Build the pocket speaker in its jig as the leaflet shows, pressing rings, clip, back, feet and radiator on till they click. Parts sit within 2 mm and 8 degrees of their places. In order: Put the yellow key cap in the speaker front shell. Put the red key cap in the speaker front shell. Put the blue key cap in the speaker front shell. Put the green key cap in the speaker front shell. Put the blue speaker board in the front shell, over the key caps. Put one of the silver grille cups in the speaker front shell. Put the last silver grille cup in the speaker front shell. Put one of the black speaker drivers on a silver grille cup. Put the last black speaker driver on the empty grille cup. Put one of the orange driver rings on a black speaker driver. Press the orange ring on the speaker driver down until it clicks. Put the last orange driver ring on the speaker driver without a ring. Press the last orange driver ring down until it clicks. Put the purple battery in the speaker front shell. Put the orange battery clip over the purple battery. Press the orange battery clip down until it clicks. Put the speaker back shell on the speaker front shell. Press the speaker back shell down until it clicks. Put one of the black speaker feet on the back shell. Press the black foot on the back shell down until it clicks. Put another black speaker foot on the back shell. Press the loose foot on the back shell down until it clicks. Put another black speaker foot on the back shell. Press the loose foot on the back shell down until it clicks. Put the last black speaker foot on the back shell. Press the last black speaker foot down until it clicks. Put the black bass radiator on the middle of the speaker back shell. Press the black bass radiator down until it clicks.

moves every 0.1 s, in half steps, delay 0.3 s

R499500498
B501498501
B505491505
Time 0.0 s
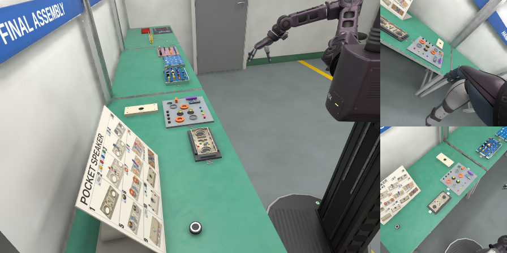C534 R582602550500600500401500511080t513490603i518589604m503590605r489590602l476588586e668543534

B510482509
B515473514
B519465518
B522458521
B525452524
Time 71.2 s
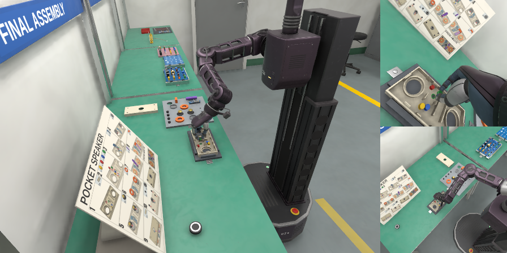C534 R500648449500600500403500476001t513530604i513549605m506537559r492534552l483533547e511587520

R503514500e503518500
R503510500501500502500
R503508500
R502504499
hold
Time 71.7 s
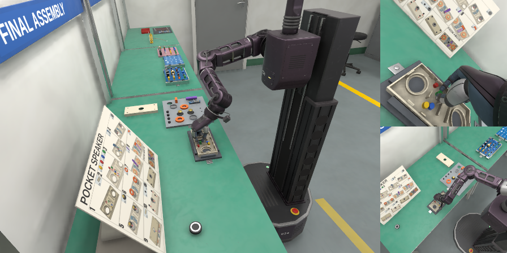C534 R500653449500600500403500476001t513530604i513549605m506537559r492534552l483533547e512591520

hold
hold
Rt500502500i500498500
Rt500499500i500499500
Rt500498500i500502500
Rt500497500i500503500
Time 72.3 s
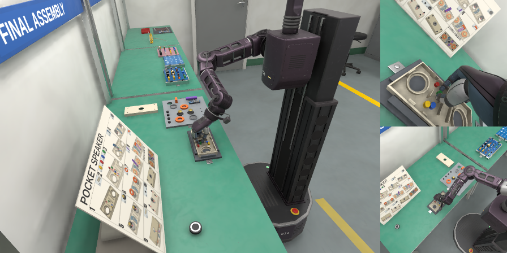C534 R500653449500600500403500476001t513530604i513549605m506537559r492534552l483533547e512591520

Ri500503500
hold
hold
Ri499503500
R500496500
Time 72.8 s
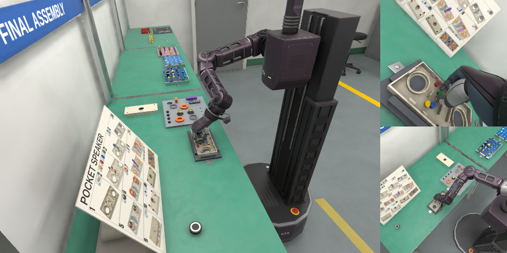C534 R500653449499600500403500476005t513526605i513551605m506537559r492534552l483533547e512591520

R502486499
R502476499e496476501
R502468499i500499500e496470498
R503474500i500499500m500500502r500500502l500500501e496472501
R503486500
Rl500500501
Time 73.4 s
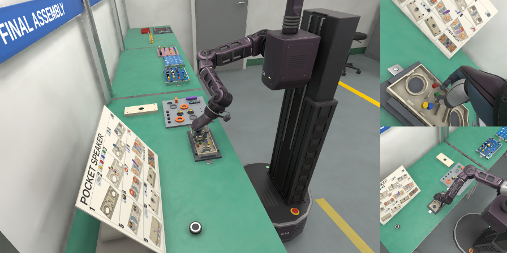C534 R500649449499600500403500476006t513526605i513554605m506537559r492534552l483533547e511588520

Rm499500502r499500501l500500502
hold
Rm500500501r500500501
Rt500496501i500505501
Rt499485502i499517502
Rt500473500i500528500
Rt500470498i500528497
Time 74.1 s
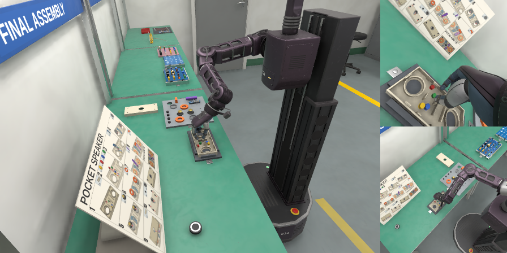C534 R500647449500600500403500476006t513526605i513553606m505537562r492534555l482533550e511586520

Rt501478497i501519497
hold
hold
hold
R499492516500490500500t500504501i500495501e493482518
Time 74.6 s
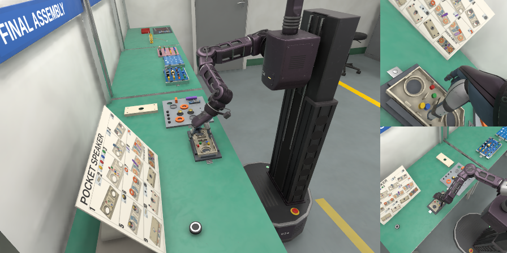C534 R500647449500600500403500476057t513492604i513588604m505537562r492534555l482533550e511586520

R497488535500480500500t500509499i500489496e485472549
R494488558500470500500t499513493i499488491e482474575
R495492569500466500500t500512488i500491487e484482591
R496494576502462499500t500510488i501491490e488478600
R496498576502462499500t501511493i501490495e495482602
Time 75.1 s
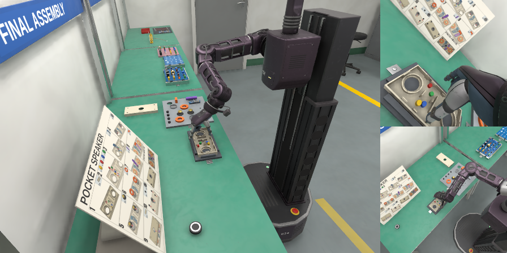C534 R500646453499600500405500468047t513497604i513577605m505537562r492534555l482533550e509582528

R493498576500462500500t501511497i501490498e502482602
R493500576500462500500t500504499i500500499e508480600
R493498576500460500500t500502499i500499499m500500499r500500499l500500499
R495498575502462499500t500501500i500497500m500500501r500499500l500499500
R493500576502462499500t500502500
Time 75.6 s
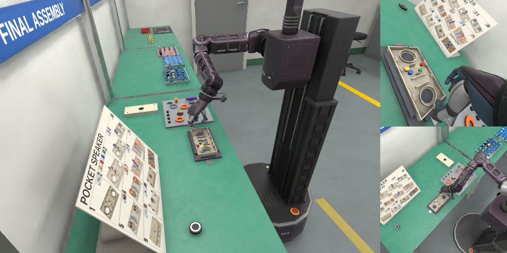C534 R498645473499600500421499439021t514516591i514562592m505537562r492534555l482533550e508577553

R495500575500462500500t500503500r500500501l500500501
R493500576500460500500t500502499i500498499m500500499r500500499l500501500
R495500575502460499500t500502500i500499500m499500500r499500500e530460555
R492498572502462499500t500500499i500498499m500500499r500500499l500500499e529464548
R494498570502464499500t500501500i500501500m500500501r500500501l500499500e529472544
